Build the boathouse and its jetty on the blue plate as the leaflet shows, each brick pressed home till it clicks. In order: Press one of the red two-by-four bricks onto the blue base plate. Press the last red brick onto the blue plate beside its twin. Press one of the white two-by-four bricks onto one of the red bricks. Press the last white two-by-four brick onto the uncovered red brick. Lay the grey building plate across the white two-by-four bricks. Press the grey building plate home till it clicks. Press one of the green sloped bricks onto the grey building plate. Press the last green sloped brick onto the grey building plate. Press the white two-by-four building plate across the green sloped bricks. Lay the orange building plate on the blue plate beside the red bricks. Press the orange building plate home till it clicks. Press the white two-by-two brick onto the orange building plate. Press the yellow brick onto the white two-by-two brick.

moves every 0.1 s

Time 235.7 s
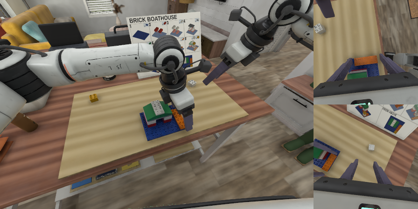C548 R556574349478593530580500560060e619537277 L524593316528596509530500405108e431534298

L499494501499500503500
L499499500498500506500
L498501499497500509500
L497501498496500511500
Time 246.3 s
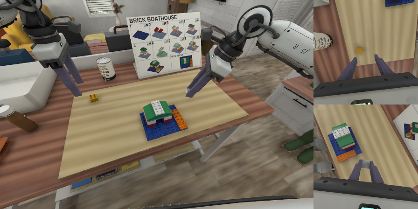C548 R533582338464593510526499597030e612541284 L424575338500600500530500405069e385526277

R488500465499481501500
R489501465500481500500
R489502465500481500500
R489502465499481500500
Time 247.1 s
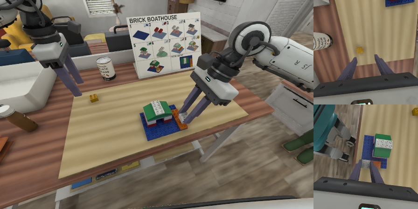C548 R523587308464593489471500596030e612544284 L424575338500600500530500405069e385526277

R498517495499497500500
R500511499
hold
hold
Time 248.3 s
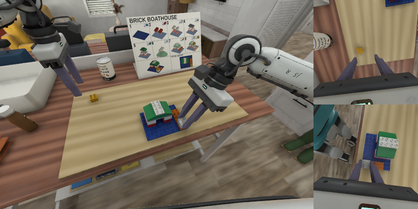C548 R523592308464593488469500595030e612547283 L424575338500600500530500405069e385526276

R500503500
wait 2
R500504500
R500507500
R500509500500500499500
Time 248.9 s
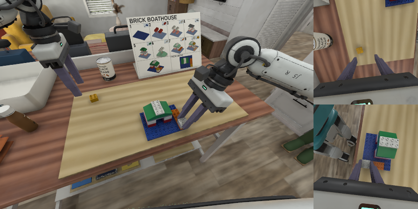C548 R523593308464593489470500595030e613548283 L424575338500600500530500405069e385526277

R500510500
R500510500
R500511500
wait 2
R500507500e501498500
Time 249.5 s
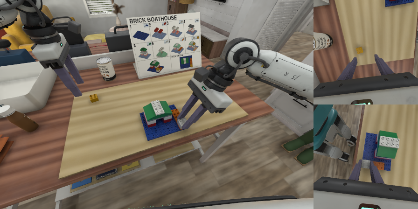C548 R523593308464593489470500595030e613548283 L424575338500600500530500405069e385526277

R500503500500500499514
R500501500
hold
hold
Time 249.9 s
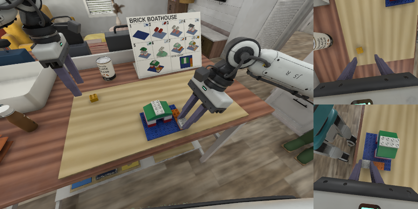C548 R523593308464593489470500595030e613547283 L424575338500600500530500405069e385526277

R500500500
R500500500500500500500
hold
R500500500
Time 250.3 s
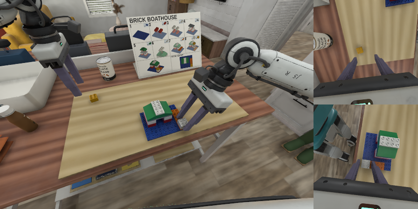C548 R523593308464593489470500595044e613547283 L424575338500600500530500405069e385526276

hold
hold
R500491500 L501503502501499498483
R502482502500501500500 L501506504502497495500
R511474507500505500500 L502510507503496492500
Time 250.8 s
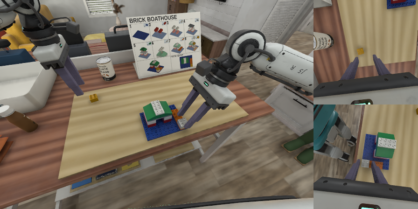C548 R524588308464593489471500596044e613545283 L424576339505600502533500406051e384527276

R521470513500510500500 L503513510504495490500
R531473519500515499500 L504516512505494488500
R537478522500518499500 L503518513506493487500
R539483523500519500500 L503518512506493488500
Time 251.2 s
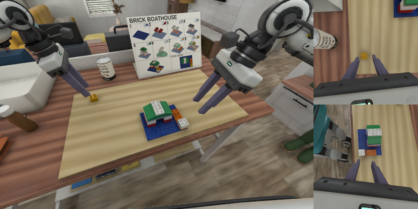C548 R538577317463593498494500600044e619540277 L426584344522597510542500409052e379533272

R539486523500519500500 L503515510505494489500
R537490522500518499500 L503511507504496492500
R533492520500515499500 L501508505503497495500
R525495515500511499500 L501504503
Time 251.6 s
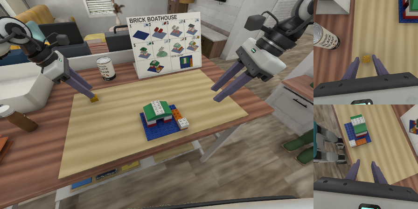C548 R553572325464593507519500598044e624538270 L427588347531593517547500412052e376537268

R517497510500508499500 L500501501
R508499505
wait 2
R500500500500500500500
hold
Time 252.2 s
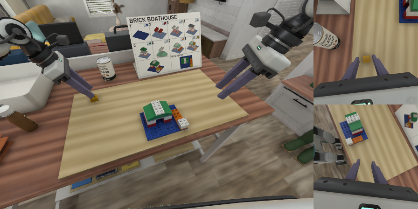C548 R557572327465593508524500597044e625538268 L427588347531593517547500412052e376537268

L500503500
L501508499500502500500
L501512498
L500513499
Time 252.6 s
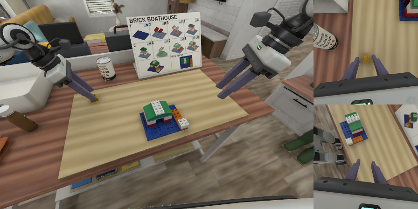C548 R557572327465593508524500597044e625538268 L427592347532593516545500411052e376539268

L499513499500501500500
L500512499
L500508500
hold
